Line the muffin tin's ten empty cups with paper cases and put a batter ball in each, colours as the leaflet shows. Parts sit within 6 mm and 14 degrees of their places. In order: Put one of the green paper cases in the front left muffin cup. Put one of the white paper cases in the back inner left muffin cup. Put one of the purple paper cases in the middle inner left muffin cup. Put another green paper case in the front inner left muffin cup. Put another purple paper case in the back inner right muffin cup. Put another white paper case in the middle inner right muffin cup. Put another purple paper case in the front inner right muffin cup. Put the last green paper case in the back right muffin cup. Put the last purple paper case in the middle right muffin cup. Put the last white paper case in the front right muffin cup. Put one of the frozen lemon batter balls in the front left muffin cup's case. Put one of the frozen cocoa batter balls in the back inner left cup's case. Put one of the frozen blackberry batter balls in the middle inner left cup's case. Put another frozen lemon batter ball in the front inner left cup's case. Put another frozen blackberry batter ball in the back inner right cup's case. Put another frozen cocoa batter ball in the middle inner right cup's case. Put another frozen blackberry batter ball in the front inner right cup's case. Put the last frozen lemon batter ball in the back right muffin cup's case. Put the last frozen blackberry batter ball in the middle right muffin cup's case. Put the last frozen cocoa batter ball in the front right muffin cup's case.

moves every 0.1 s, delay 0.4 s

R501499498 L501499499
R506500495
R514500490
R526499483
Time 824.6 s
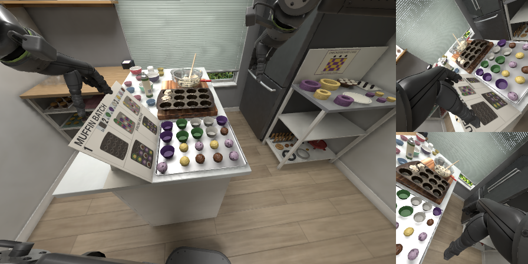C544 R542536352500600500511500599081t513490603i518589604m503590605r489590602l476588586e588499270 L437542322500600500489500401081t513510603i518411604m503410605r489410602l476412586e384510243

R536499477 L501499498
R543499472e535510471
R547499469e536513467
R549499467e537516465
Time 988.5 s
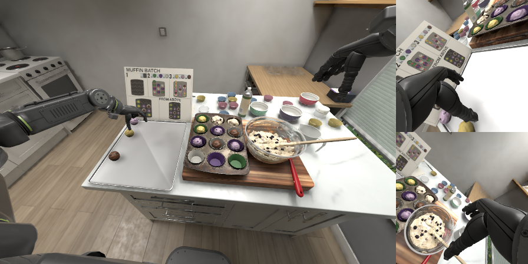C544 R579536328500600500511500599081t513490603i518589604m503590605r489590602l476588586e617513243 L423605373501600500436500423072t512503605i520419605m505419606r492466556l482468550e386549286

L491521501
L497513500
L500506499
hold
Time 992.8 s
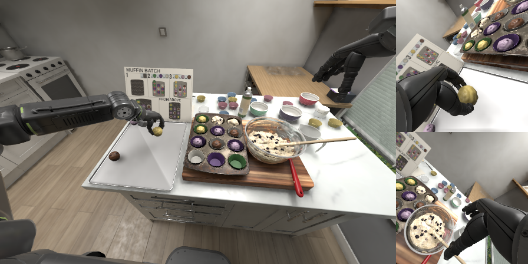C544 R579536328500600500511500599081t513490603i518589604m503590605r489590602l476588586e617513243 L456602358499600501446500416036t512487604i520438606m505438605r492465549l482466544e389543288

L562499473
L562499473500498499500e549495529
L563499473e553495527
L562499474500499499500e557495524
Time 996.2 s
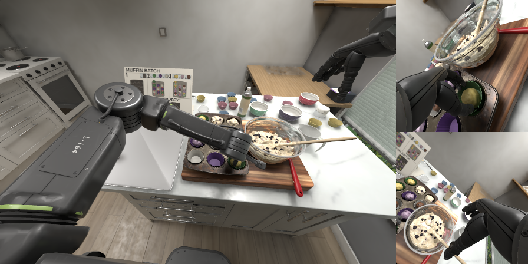C544 R579536328500600500511500599081t513490603i518589604m503590605r489590602l476588586e616513243 L538609325500600500452500412040t512489604i520436606m505436606r492464548l482466544e454544316

L447496528500489500500r500501503
L443498531500487500500l500500501
L441499532500487500500l500500501
L440499533500487500500e454498490
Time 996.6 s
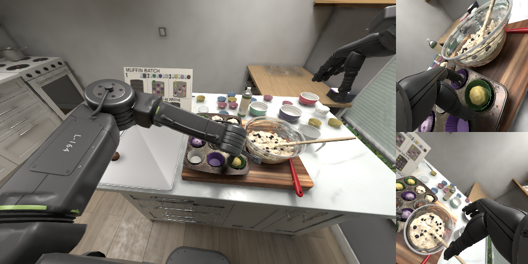C544 R579536328500600500511500599081t513490603i518589604m503590605r489590602l476588586e616513243 L533606328500600500455500411069t512502605i520420606m505421606r492465552l482467547e448542316

L440499533500487501500l501501501
L439499533500486501500
L439499533500486501500
L439500533500486500500e465502485
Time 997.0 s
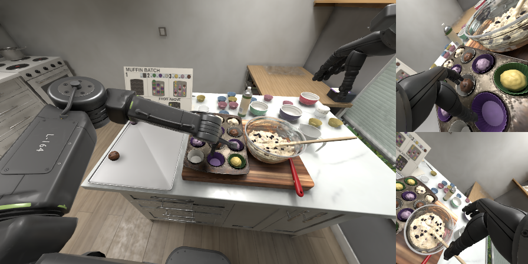C544 R579535328500600500511500599081t513490603i518589604m503590605r489590602l476588586e616513243 L514604339500600500467500405072t512503605i520418605m505419606r492466555l482467549e433541314

L440500533500487500500
L440499533501487500500
L440499533501487501500
L440500533501486501500e479502487
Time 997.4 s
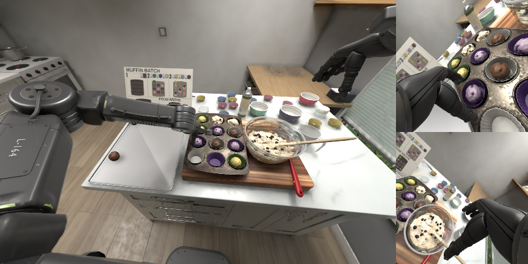C544 R579536328500600500511500599081t513490603i518589604m503590605r489590602l476588586e616513243 L494604351500600500483500401073t512503605i520418605m505419606r492466555l482467550e418541310

L440500533500486500500
L440499533500486500500
L441499533501487500500
L440499532501487501500
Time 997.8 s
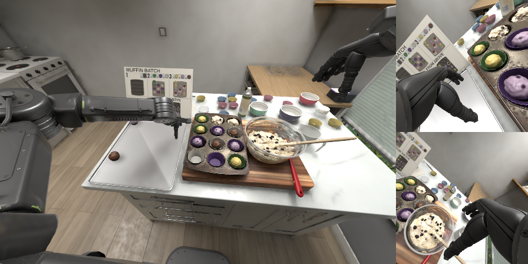C544 R579536328500600500511500599081t513490603i518589604m503590605r489590602l476588586e617513243 L473605362500600500498500400073t512503605i520418605m505419606r492466555l482467550e407542304

L440499532501487501500e496504498
L440499533501486501500e500502500
L441499533501486500500e504503504
L441499533501486500500
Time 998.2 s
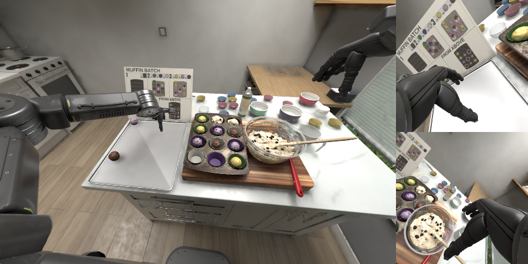C544 R579536328500600500511500599081t513490603i518589604m503590605r489590602l476588586e617513243 L453605374500600499515499401073t512503605i520418605m505419606r492466555l482467550e401543300

L441502533501487501500
L443505532501487501500
L448513529501488501500
L456519525501489501500
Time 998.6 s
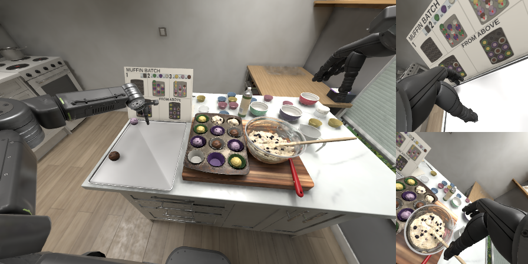C544 R579536328500600500511500599081t513490603i518589604m503590605r489590602l476588586e617513243 L432605386500600500530500405073t512503605i520418605m505419606r492466555l482467550e400545300

L470525517501491501500
L482526509501494501500
L493521504
L498514500
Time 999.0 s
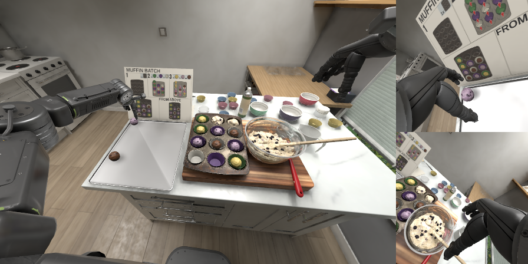C544 R579536328500600500511500599081t513490603i518589604m503590605r489590602l476588586e617513243 L412607397500600499545499410073t512503605i520418605m505418606r492466555l482467550e405549303

hold
hold
hold
hold
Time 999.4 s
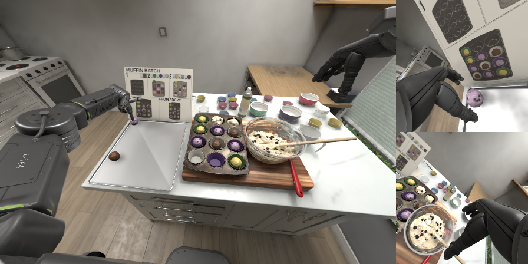C545 R579536328500600500511500599081t513490603i518589604m503590605r489590602l476588586e617513243 L404615402500600500552500414073t512503605i520418605m505418606r492466555l482467550e411556307

hold
hold
L501499498
hold
L501499498
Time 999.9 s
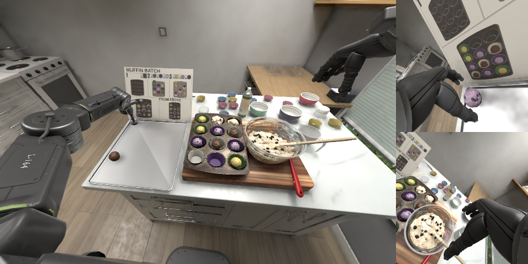C545 R579536328500600500511500599081t513490603i518589604m503590605r489590602l476588586e617513243 L404617402499600500552500414073t512503605i520418605m505418606r492466555l482467550e412557307

L501499498
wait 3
L498510498t501495500i500507500m500505499
L496520498t501489500i500512500m500510499
L497521498t500489500i500513500m500512500
L498514499t500489500i500513500m500512500
L500506499t500489500i500511500m500512500
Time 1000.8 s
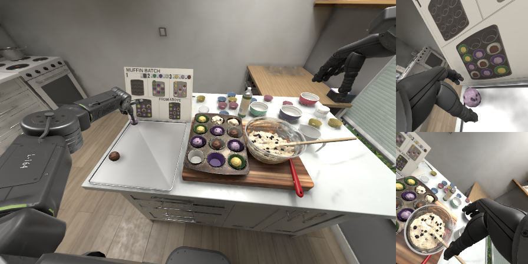C544 R579536328500600500511500599081t513490603i518589604m503590605r489590602l476588586e617513243 L404617402499600500552500414073t512503605i520418605m505418606r492466555l482467550e411557307

Lt500490500i500505500m500505500
Lt500500499m500505500
Lt501499500i499502500m500501500
L500497498t501495499i499505499m500503499r500500498l500499498
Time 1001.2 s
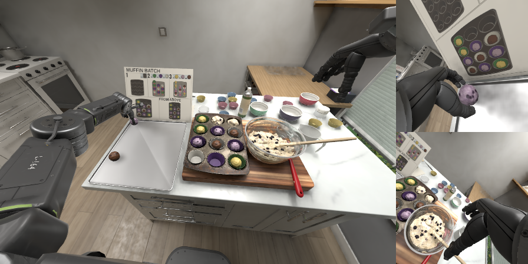C545 R579536328500600500511500599081t513490603i518589604m503590605r489590602l476588586e617513243 L403623402500600500552500415047t513492605i520433605m505431605r492466555l482467550e413561308

L500492498t501493499l500500498
L500483498t500491499i500505499m500503499r500500497l500500498e498489501
L502474497l500500498
L507462494r500500498
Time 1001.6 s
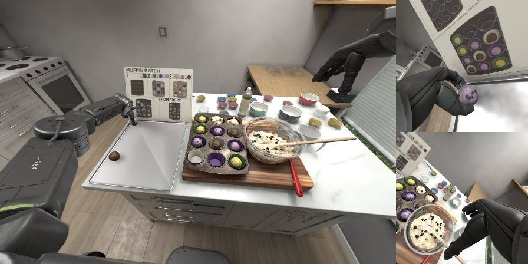C544 R579536328500600500511500599081t513490603i518589604m503590605r489590602l476588586e617513243 L403624402499600500552500414039t513488604i520437605m505438605r492466555l482467550e414561308

L514455488500501500500r500500498l501499498
L527455480
L539462472500502500500r500500498l500500498e480470486
L550474466
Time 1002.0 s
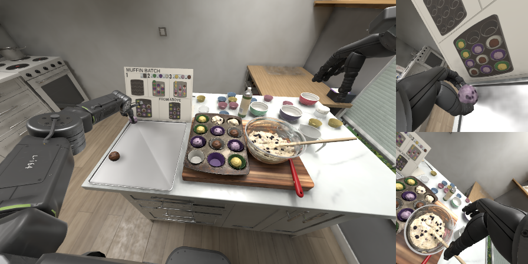C545 R579536328500600500511500599081t513490603i518589604m503590605r489590602l476588586e617513243 L404619402499600500552501414037t512487604i520438605m505438605r492466552l482467547e412558307

L555485462499502499500
L557493460499502499500
L559497460499502499500r499499499l500499499
L559499460e505491502
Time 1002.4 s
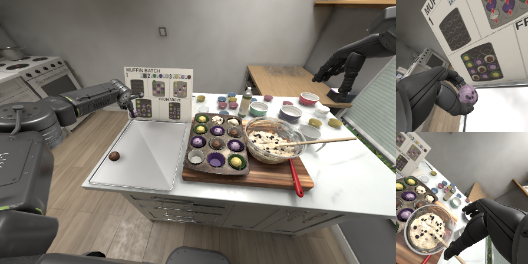C545 R579536328500600500511500599081t513490603i518589604m503590605r489590602l476588586e617513243 L411605397499600501551501414037t512487604i521438605m505438605r492466550l483466545e405548303

L559499460499502500500e509491505
L559499460499502500500e516484508
L559499460499502499500e522478510
L559500460499502499500e531470512
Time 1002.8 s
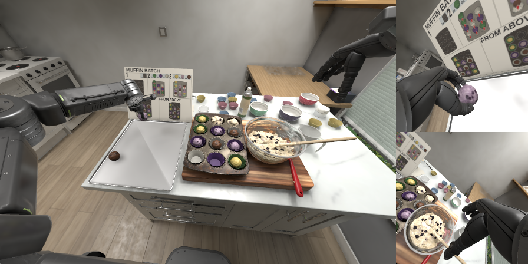C544 R579536328500600500511500599081t513490603i518589604m503590605r489590602l476588586e617513243 L430601384499600501549501413037t512487604i521438605m505438605r492466549l482466544e401543300

L558500460e538468513
L558500460499502500500e542468512
L558499460499502500500e548469511
L558499460499502500500e553471509
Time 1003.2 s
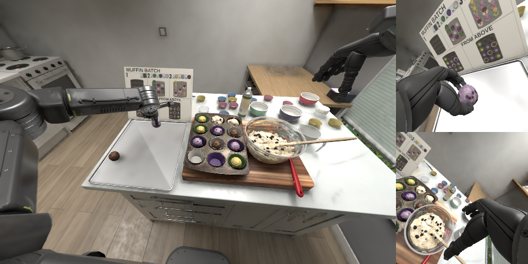C544 R579536328500600500511500599081t513490603i518589604m503590605r489590602l476588586e617513243 L451601371500600501547501412037t512487604i521438605m505438605r491465548l482466544e405538302

L558499460499502500500e558471506
L558500460e562472503
L558500460499502500500e563477500
L558500460e560486499
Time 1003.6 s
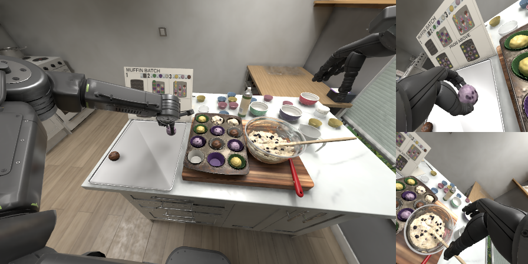C544 R579536328500600500511500599081t513490603i518589604m503590605r489590602l476588586e616513243 L471601358500600501545501411037t512487604i521438605m505438605r491465548l482466544e418527306

L556501460500502500500e555496499
L552503463500502499500e553498496
L547507467t502492499r500499500e548502496
L537511474e537512501
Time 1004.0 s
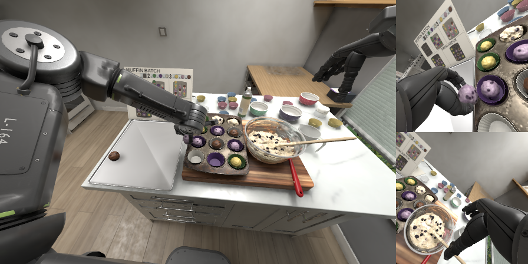C544 R579536328500600500511500599081t513490603i518589604m503590605r489590602l476588586e616513243 L491601345500600501543501410037t512487604i521438605m505438605r491465548l482466544e439517307

L527514480e523520506
L515513488e510523509
L506510494e502519508
L500505498500501500500
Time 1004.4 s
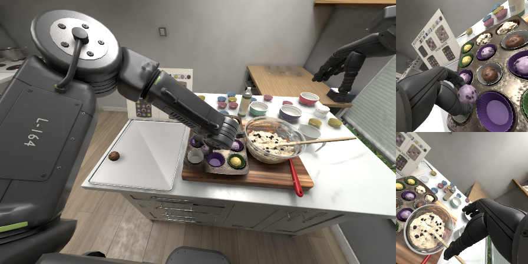C544 R579536328500600500511500599081t513490603i518589604m503590605r489590602l476588586e616513243 L507602333500600501542501409037t512487604i521438605m505438605r491465548l482466544e457515306

L499502499
Lt500493499
hold
hold
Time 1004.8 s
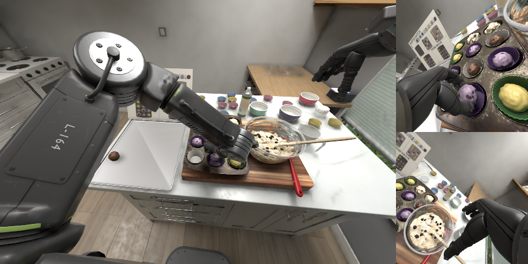C544 R579536328500600500511500599081t513490603i518589604m503590605r489590602l476588586e616513243 L517607327500600500541500409037t513487604i521438605m505438605r491465548l482466544e463522308

hold
hold
hold
L497499500
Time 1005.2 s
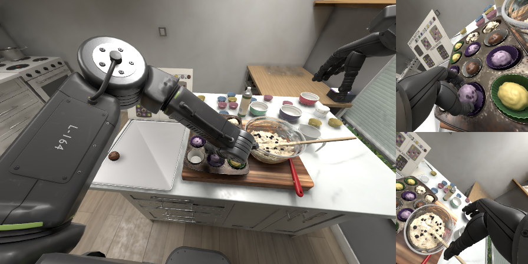C544 R579536328500600500511500599081t513490603i518589604m503590605r489590602l476588586e616513243 L517608327500600500541500409037t513487604i521438605m505438605r491465548l482466544e463523309

hold
hold
L498500499
hold
hold
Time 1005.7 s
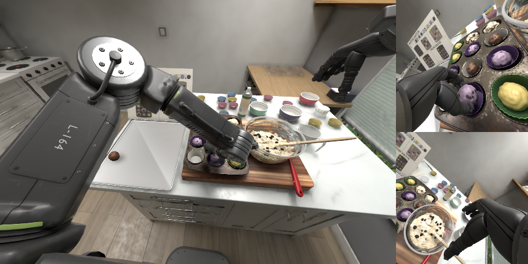C544 R579536328500600500511500599081t513490603i518589604m503590605r489590602l476588586e616513243 L517608327500600500541500409037t513487604i521438605m505438605r491465548l482466544e463523309

hold
L500502499t500496500i499503500m500502500
L500505499t500499500i500501500m500501500
Lt500501500i500499500m500499500
Lt500501500i500498500m500498500
L499496499t500502500i500497500m500497500
L498492499t500505500i500493500m500493500r500500502l500500501
